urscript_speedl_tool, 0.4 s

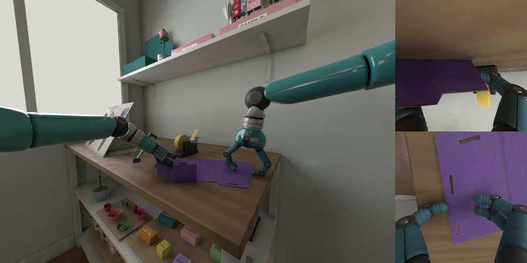R 149 174 414, -13 99 6, -88 -14 45, 45, tips 0 -32 129, 12 30 131, -12 30 131. L -106 161 538, 71 58 40, -44 -7 89, 44, tips 0 31 129, 12 -30 131, -12 -30 131. Base. Camera 177, 0 10 100, 100 0 0

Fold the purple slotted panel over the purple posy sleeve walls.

speedl(in_tool([0.000, 0.008, -0.009, 0.00, 0.00, 0.00]), a=5) # right
rq_move(167) # right
set_thumb([0.000, 0.001, 0.003]) # right
set_index([0.000, 0.000, 0.000]) # right
set_middle([0.000, 0.000, 0.000]) # right
speedl(in_tool([0.000, 0.000, 0.000, 0.00, 0.00, 0.00]), a=5) # left
rq_move(153) # left
set_thumb([0.000, 0.000, 0.000]) # left
set_index([0.000, 0.000, 0.000]) # left
set_middle([0.000, 0.000, 0.000]) # left
set_base([0.000, 0.000, 0.000])
